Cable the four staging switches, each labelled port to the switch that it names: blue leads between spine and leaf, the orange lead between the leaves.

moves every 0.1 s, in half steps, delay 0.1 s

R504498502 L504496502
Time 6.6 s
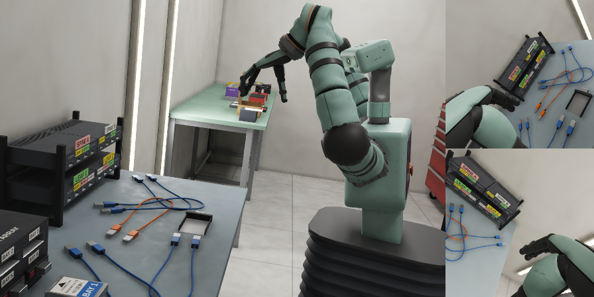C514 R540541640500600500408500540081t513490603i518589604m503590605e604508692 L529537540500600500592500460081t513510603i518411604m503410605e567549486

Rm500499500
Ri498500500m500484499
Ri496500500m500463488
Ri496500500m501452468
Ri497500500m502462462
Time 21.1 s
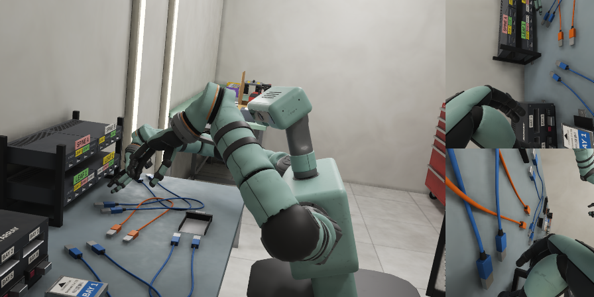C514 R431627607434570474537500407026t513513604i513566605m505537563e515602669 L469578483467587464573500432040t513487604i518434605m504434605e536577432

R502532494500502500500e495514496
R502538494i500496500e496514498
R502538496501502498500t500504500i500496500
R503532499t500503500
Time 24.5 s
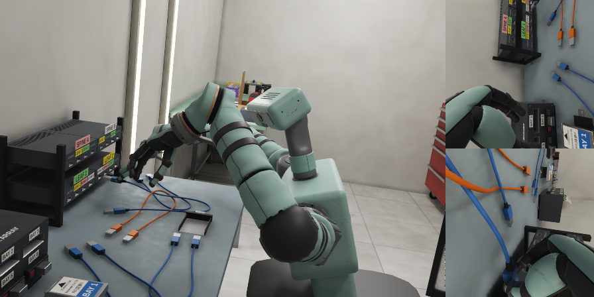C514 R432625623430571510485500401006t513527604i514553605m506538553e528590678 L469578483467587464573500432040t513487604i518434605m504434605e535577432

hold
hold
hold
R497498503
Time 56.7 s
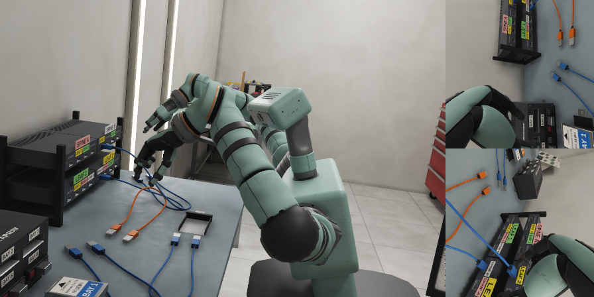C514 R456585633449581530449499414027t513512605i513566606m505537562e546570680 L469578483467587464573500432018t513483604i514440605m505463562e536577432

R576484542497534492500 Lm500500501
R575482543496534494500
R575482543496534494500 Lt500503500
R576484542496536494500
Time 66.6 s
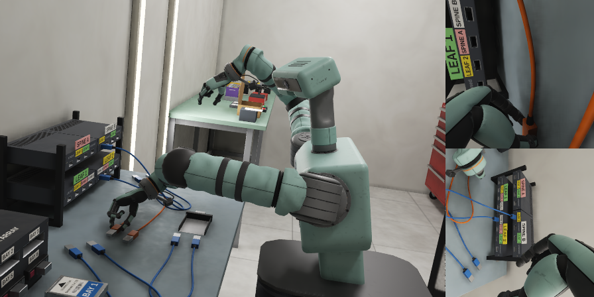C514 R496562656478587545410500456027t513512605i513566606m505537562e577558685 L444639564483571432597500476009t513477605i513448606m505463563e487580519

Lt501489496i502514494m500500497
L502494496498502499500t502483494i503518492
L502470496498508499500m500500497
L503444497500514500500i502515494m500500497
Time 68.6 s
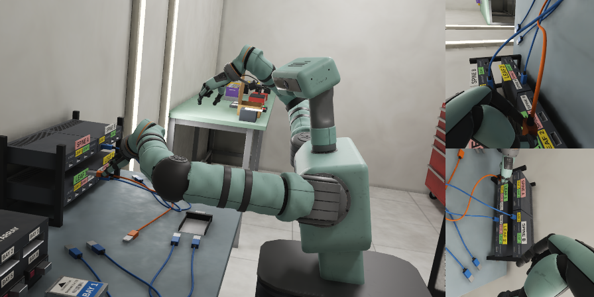C514 R495562656478587545410500456027t513512605i513566606m505537562e577558685 L430610581430571498502500400007t513477604i513451605m505463554e485580490

L485558500500520500500
L489544500
L496522498
hold
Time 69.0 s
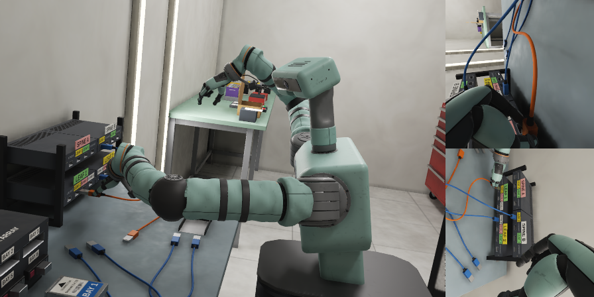C514 R495562656478587545410500456027t513512605i513566606m505537562e577558685 L426624581431571510485500401007t513477604i513451605m505463554e485589489

L503498497
hold
hold
L499496497
L497494497
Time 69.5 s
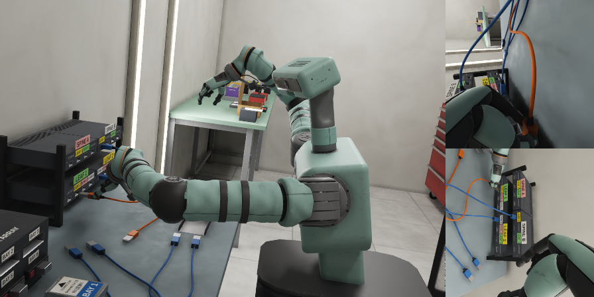C514 R496562656478587545410500456027t513512605i513566606m505537562e577558685 L425625581431571510485500401007t513477604i513451605m505463554e485589490

L494494498
L491496500
L487498501
L483498499502500501500
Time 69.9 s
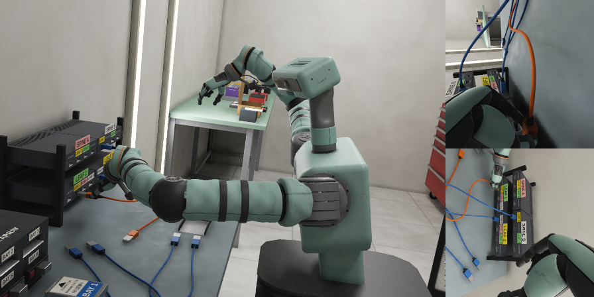C514 R496562656478587545410500456027t513512605i513566606m505537562e577558685 L424625582431572510485499401007t513477604i513451605m505463554e484589491

L482496501
L482496501
hold
L494500498
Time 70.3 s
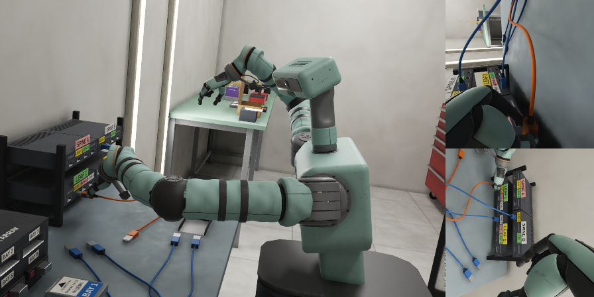C514 R496562656478587545410500456027t513512605i513566606m505537562e577558685 L420625582431571511485500401007t515477604i513451605m505463554e484590494

hold
hold
L500498496t499487497i502512496
L504498495t500496499i501504499
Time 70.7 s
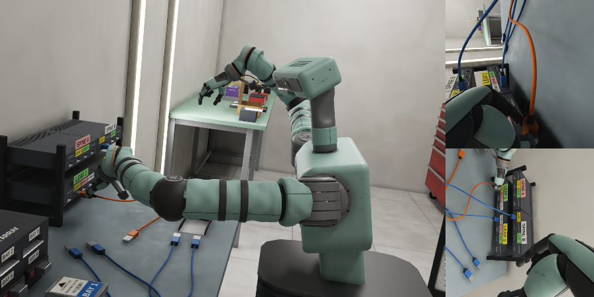C514 R496562656478587545410500456027t513512605i513566606m505537562e577558685 L419625582431571511485500401007t515477604i513451605m505463554e484590494

L509500495t500501500i500499500
L515500496t501501500e501494494
L515498496t501502500i500499500
Lt501502500i500499500
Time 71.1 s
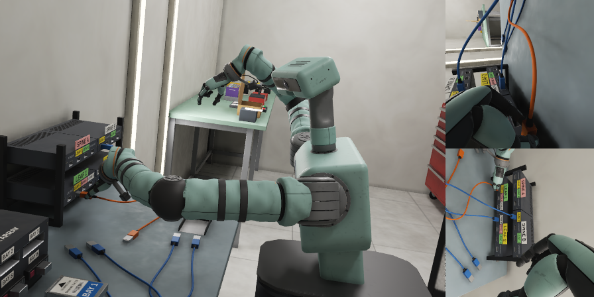C514 R495562656478587545410500456027t513512605i513566606m505537562e577558685 L421625582431571510485500401010t514478604i513448606m505463554e484590492

Lt500505500i500494500m500500501
Lt499504500i499492499m500501504
Lt499501500i500494499
Lt498498500i499499500m500500508
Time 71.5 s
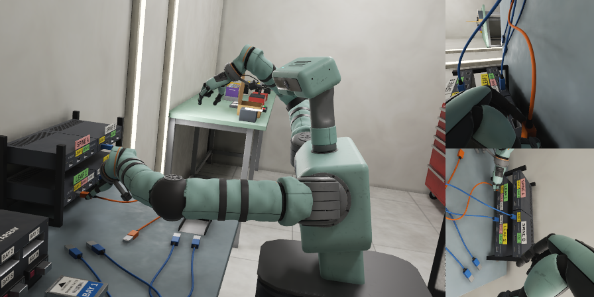C514 R496562656478587545410500456027t513512605i513566606m505537562e577558685 L421625582431571510485500401016t514482604i513443605m505463556e484589492

L514500493t498492500i500508500
L533504488t499488500i501510500
L532504488501502503500t500494499i501504499m500500501
Lt501492498i501506498m500500497
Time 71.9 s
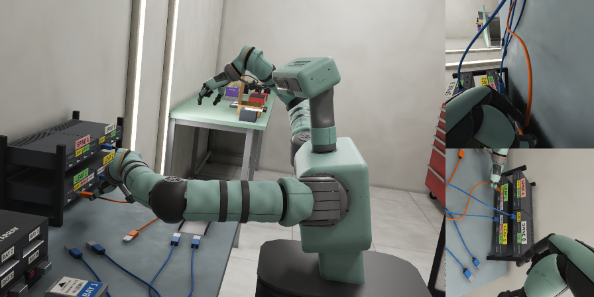C514 R495562657478587545410500456027t513512605i513566606m505537562e577558685 L425626581431571510485500401008t512476605i513447605m505463562e485589489

L502500496500500500500t501493498i501506498m500500497
hold
L501496498i500503499m500500497
L499496497t500499500i500501500
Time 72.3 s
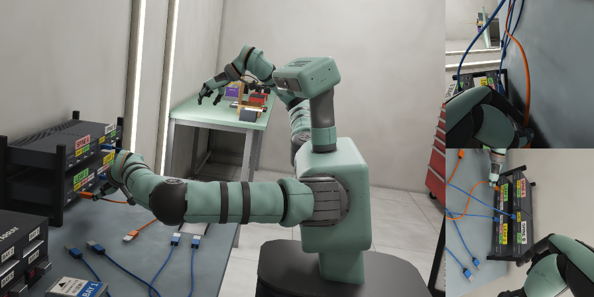C514 R496562657478587545410500456027t513512605i513566606m505537562e577558685 L426627580430571511485500401000t513468603i514453604m505463559e485590488

L496496498i499500500m500500497
L494496499i500501500
L491494500
L489494500t499498500m500500499
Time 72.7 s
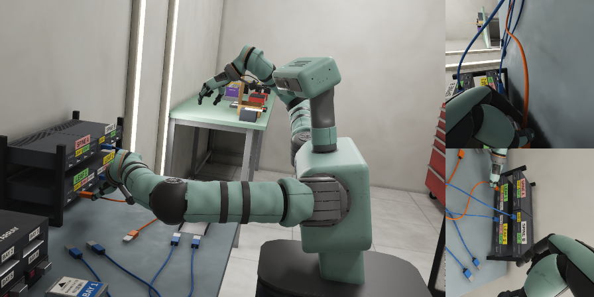C514 R496562656478587545410500456027t513512605i513566606m505537562e577558685 L425627580430571511485500401000t514469603i514452604m505463556e485590489

L490494498i500502499
Lt500496499i500503499m500500499
hold
Lm500499499
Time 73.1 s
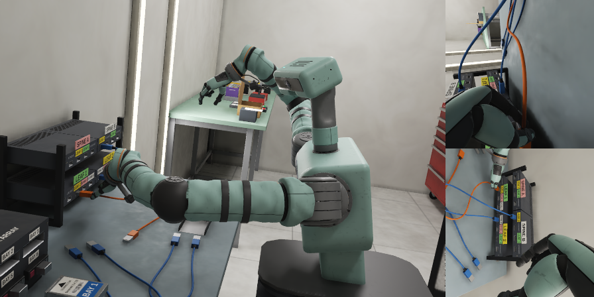C514 R496562656478587545410500456027t513512605i513566606m505537562e577558685 L424626581430571511484500401000t514469604i514453604m505463556e485590490

hold
L493500495
L495504496
L489504495
L482502496
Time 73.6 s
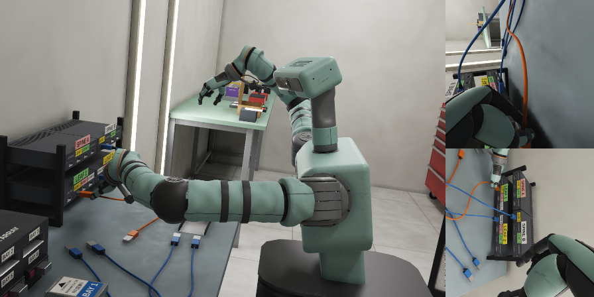C514 R496562656478587545410500456027t513512605i513566606m505537562e577558685 L424626581430571511484500401000t514469604i514453604m505462555e485590490

L477500497
L476500496
L482500496
hold
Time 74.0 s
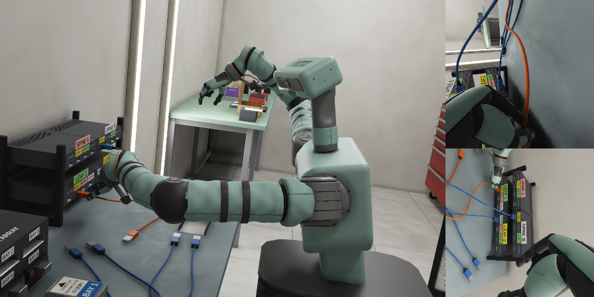C514 R496562656478587545410500456027t513512605i513566606m505537562e577558685 L421627581430571511484500401000t514469604i514454603m505462555e485591491

L492498494
L500500496
L504500495
L509500495
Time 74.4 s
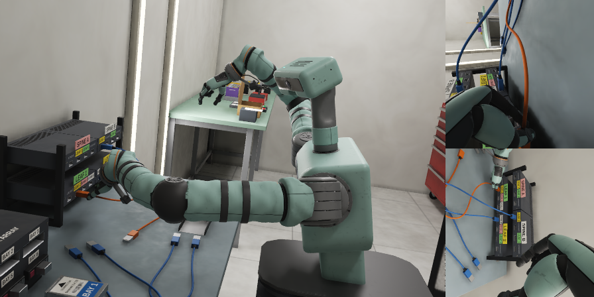C514 R496562657478587545410500456027t513512605i513566606m505537562e577558685 L421627581430571511484500401000t514469604i514454603m505462555e485590491

hold
L508496497t500499500i500502500
Lt500502501i500500501m500501501
hold
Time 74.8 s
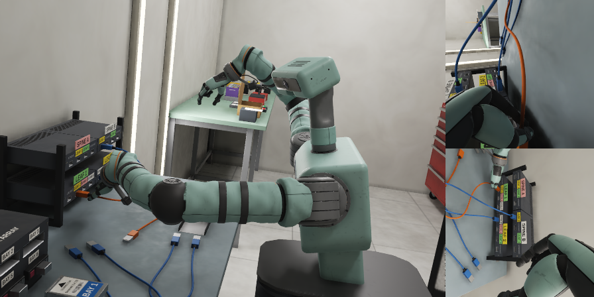C514 R495562656478587545410500456027t513512605i513566606m505537562e577558685 L422627581430571511485500401000t514467603i514454604m505462555e485590490

L503496499t499500500m500501502
Lt500498500i500501500
hold
L501496498t499504501i499495501m500500502
R500498491500496500500 L502490496t499514501i499486501m500501503
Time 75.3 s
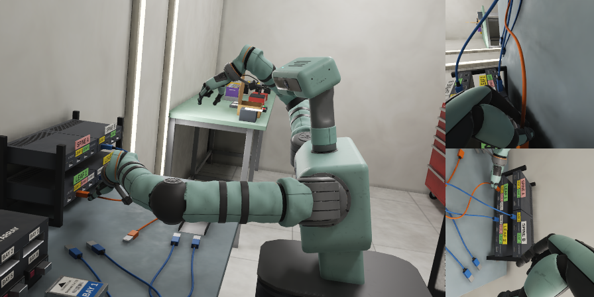C514 R496562656478587545410500456027t513512605i513566606m505537562e577558685 L422627581430571511485500401000t513467604i514454605m505463557e485590490

R492504468500484500500 L508466497t499519501i499481501m500502504
R482512442502470501500 L517438496500498500500t500516500i500484500m500501503
R474518419501458503500 L523414497499490497500i500491500m500500502
R469520406501452503500 L524402495501480494500m500498502e501432503
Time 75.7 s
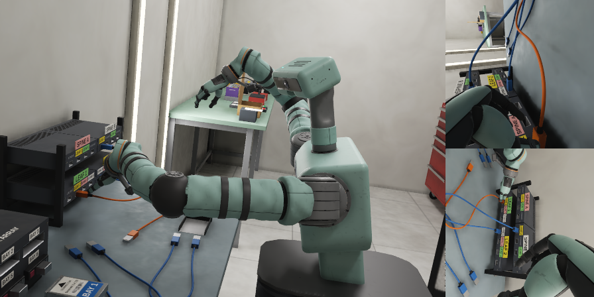C514 R492565648471586542418500442027t513512605i513566606m505537562e573559686 L424618580430571510486500401021t513485605i513436606m505465561e485586489

R468522403501448503500 L526396491501478494500
R466522402501446503500 L525398483501478494500t500501500
R466522402501446503500 L530406465501478494500
R466524402499448502500 L537418446501476494500
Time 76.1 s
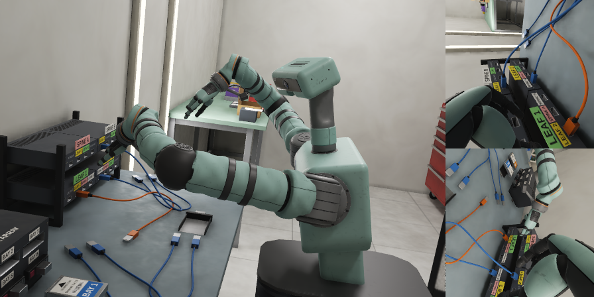C514 R484570626456585528447500415027t513512605i513566606m505537562e558563685 L430596577433574498503501400026t513487605i513434606m505463562e486571488

R467522401499448502500 L540438428501476494500
R464522402501446503500 L540454413501478494500
R464522402501448503500 L539466406501478494500
R463522403498448504500 L539472406501478492500
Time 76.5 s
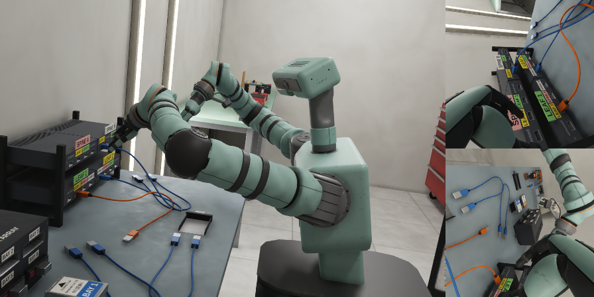C514 R475576604448585508485501401027t513512605i513566606m505537562e537571678 L438584561437577488521501402026t513487605i513434606m505463562e491560477

R465522404498448504500 L541474405501478492500
R465524404498448504500 L541474405501476494500e549476432
R465522406498448504500 L539474406501476494500e552474440
R465524406498448504500 L539472406501478492500e554484441
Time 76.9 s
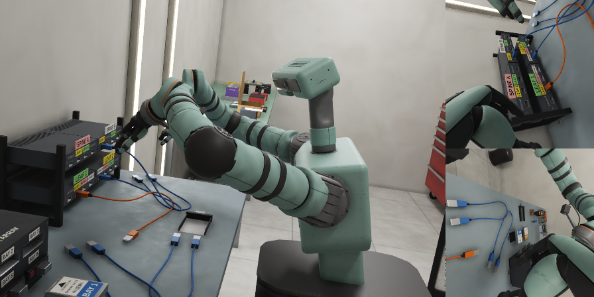C514 R467582582447584486525500403027t513512605i513566606m505537562e519579663 L447578540443580478537501407026t513487605i513434606m505463562e501555461

R466530409498448504500 L541472405501478492500
R465542415498448504500 L540474404501476492500
R471560431498448504500 L539474406503476493500
R478580449498450504500 L540474408502478494500
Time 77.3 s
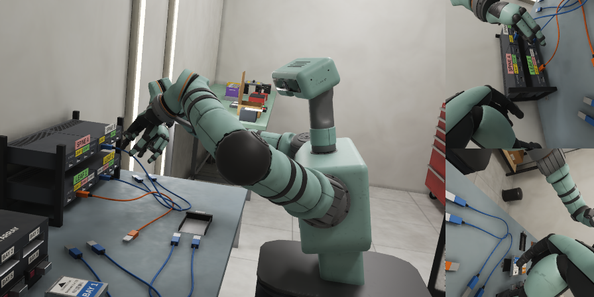C514 R459591561456583465562500421027t513512605i513566606m505537562e506586642 L455573518452583471553501415026t513487605i513434606m505463562e515552447

R488594473498450504500 L540474408501478494500
R494600493497448503500 L540474408503478493500
R497602503497448503500 L539472410502478494500
R500598504498454504500 L537474416502478494500
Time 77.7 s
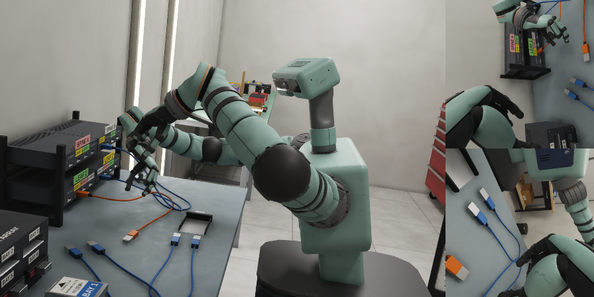C514 R456612555473581449588499452027t513512605i513566606m505537562e502596628 L464568497461585466566501425026t513487605i513434606m505463562e530554436

R501580503499470502500 L530480430502486496500
R501556503502484501500 L522484450501494498500
R503526503 L513488475499496497500
R503504503
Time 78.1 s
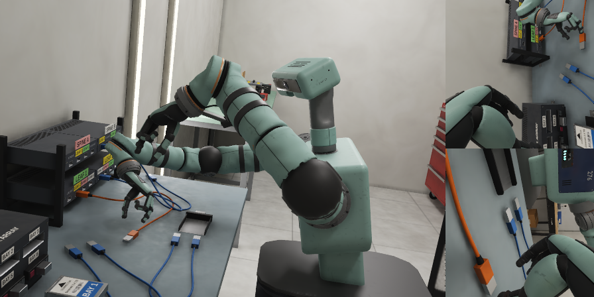C514 R456629555484581444596500472027t513512605i513566606m505537562e502602619 L470564483465587464573501432026t513487605i513434606m505463562e541557431

hold
hold
hold
hold
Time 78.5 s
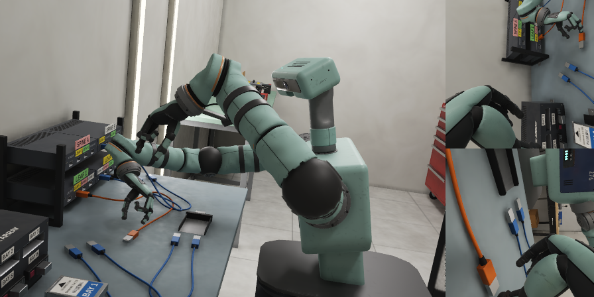C514 R456629555483581444596500471027t513512605i513566606m505537562e503602619 L470564483466587463573500432026t513487605i513434606m505463562e541557431

hold
L502496505
hold
hold
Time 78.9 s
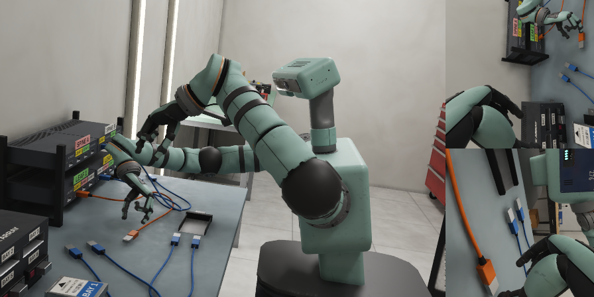C514 R456629555483581444596500471027t513512605i513566606m505537562e503602619 L470564484466587463573500432026t513487605i513434606m505463562e541557431

hold
R505514504497498501500t500505500i500496500
R504532506497496501500t500507500i500495500
R503538508500496500500i500494500
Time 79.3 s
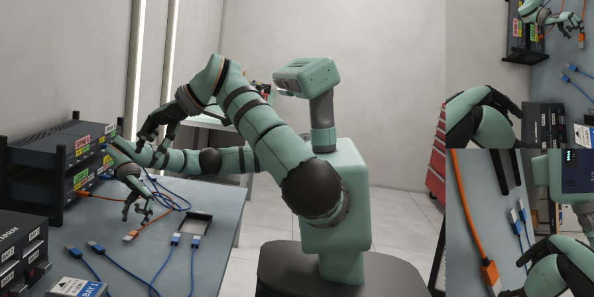C514 R456631556483581443596500472024t513514605i513565606m505537562e503603619 L470564484466587464573500432026t513487605i513434606m505463562e541557431

R504536506t500506500i500494500
R503524503500498500500t500505500i500494500
R504512502t500505500i500494500
R504504502t500505500i500494500
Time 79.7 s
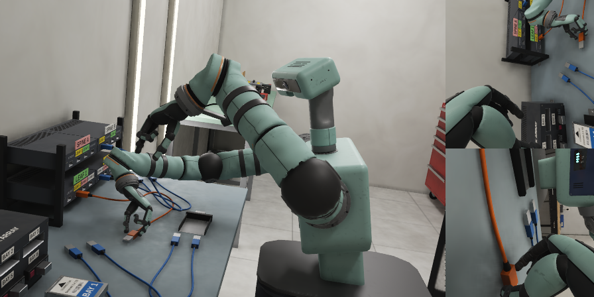C514 R456639556485581443597500474014t513521605i513558606m505537562e504607618 L470564484466587463573500432026t513487605i513434606m505463562e541557431

Rt500505500i500494500
R504496502t500505500i501493500
Rt500501499i500497499
Rt500507497i501492497
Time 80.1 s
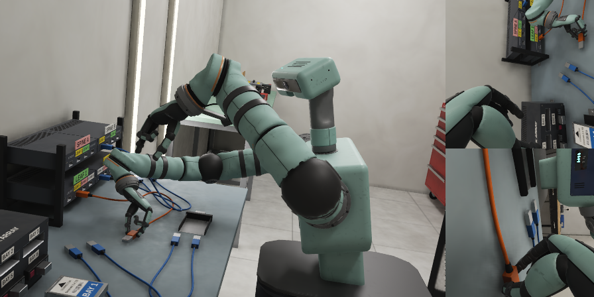C514 R456639556485581443597500474008t513524605i513553606m505537562e504607618 L470564484466587463573500432026t513487605i513434606m505463562e541557431

Rt501514495i502487495m500500497
Rt502518494i503484494
hold
Rm500500497
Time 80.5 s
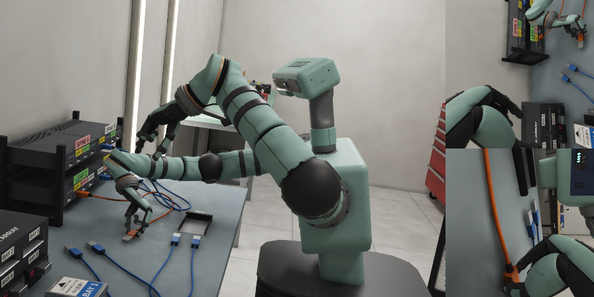C514 R456639556485581443597500474006t513526604i513552605m505537560e504607618 L470564484466587463573500432026t513487605i513434606m505463562e541557431

R503496503
Rm500500497
hold
hold
R508468501500504500500m500500498
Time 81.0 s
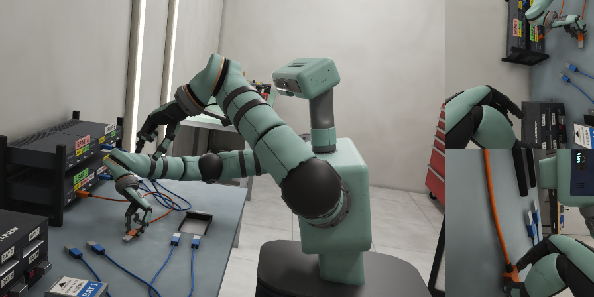C514 R456639557485581443597500474006t513526604i514552605m505537556e504607618 L470564484466587463573500432026t513487605i513434606m505463562e541557431

R514438504500510500500
R521418511500520500500 L506496502
R532408522500528500500t502516495m500500498
R541410535498530499500
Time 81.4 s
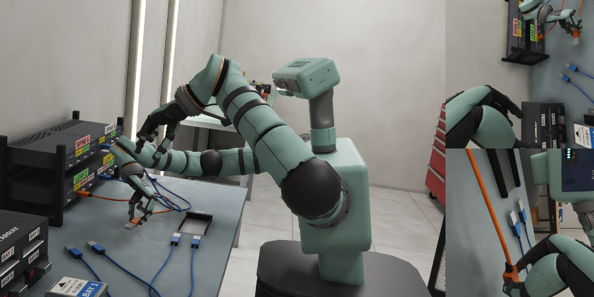C514 R458631557481581444595500468006t513526604i514552605m506537555e504605625 L470564484466587464573500432026t513487605i513434606m505463562e541557431

R550422550498530499500
R556434561498530499500e533488595
R559444569498530499500
R556452577498530499500
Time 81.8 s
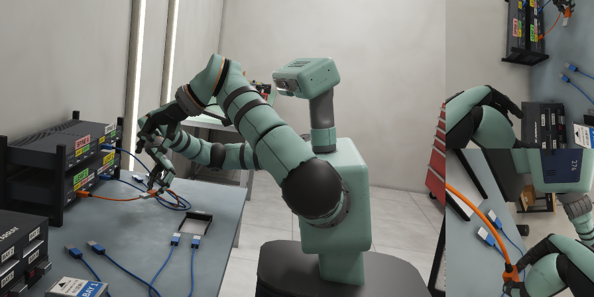C514 R468611568467581451583501445006t513526604i514552605m506537553e509603645 L470564484466587464573500432026t513487605i513434606m505463562e541557431

R553462584499530497500
R546470590501530498500
R540478594501530498500
R534486598499530497500
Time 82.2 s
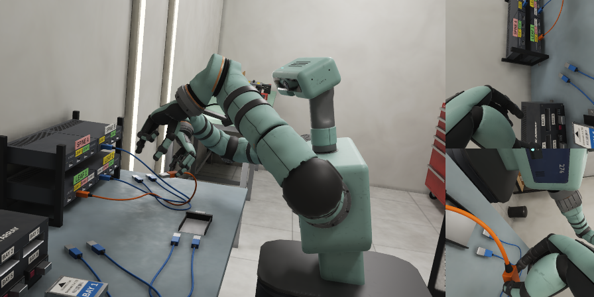C514 R479603586456580460568501427006t513526604i514552605m506537553e522601666 L470564484466587464573500432026t513487605i513434606m505463562e541557431

R529492600498530499500
R523496602500530500500
R516502603501530498500
R508506602501530498500
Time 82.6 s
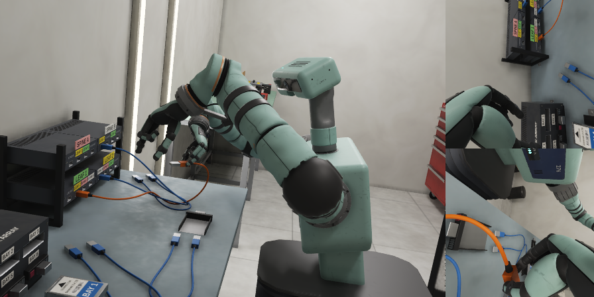C514 R485601608448580470549500413006t513526604i514552605m506537553e542599681 L470564484466587464573500432026t513487605i513434606m505463562e541557431

R496510601503530499500
R475516594502532501500
R453522584500532500500
R430526566500532500500
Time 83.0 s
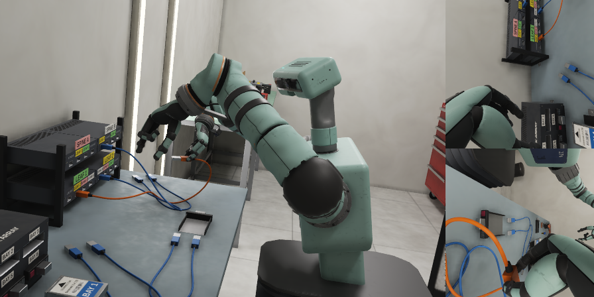C514 R483604629443580483528500404006t513526604i514552605m506537553e558597688 L470564484466587463573500432026t513487605i513434606m505463562e541557431

R416528547502532501500
R409530533502532501500
R406532525502532501500
R406534520502532501500
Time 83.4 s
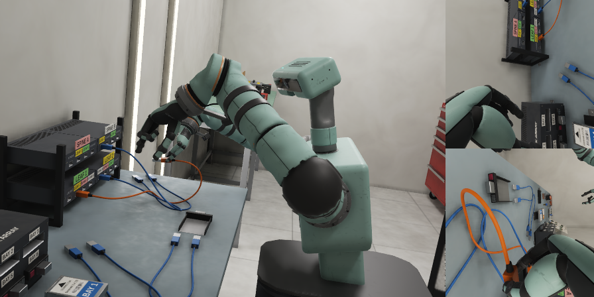C514 R466610641441581497505499400006t513526604i514552605m506537553e552601685 L470564484466587463573500432026t513487605i513434606m505463562e541557431

R410536517502530501500
R417538516501518503500
R426538516
R442534512502502501500
